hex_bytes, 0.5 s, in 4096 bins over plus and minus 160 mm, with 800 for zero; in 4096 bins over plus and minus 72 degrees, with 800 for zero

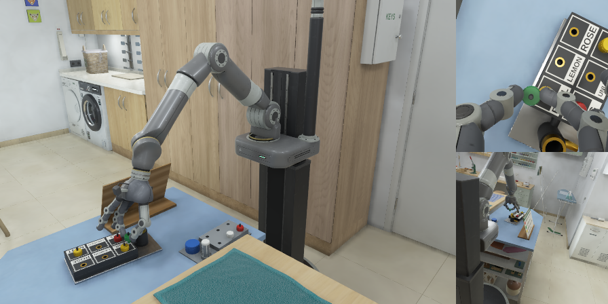R -327 621 962, -22 91 -34, -85 -1 52, 20, tips 0 -23 175, 30 95 176, 0 20 177, -30 94 176. Base. Camera 737, -1 34 94, 100 1 0

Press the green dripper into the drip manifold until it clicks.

BCFAF09C88D47F961EF7E800800800800800800800800800800800800800800800
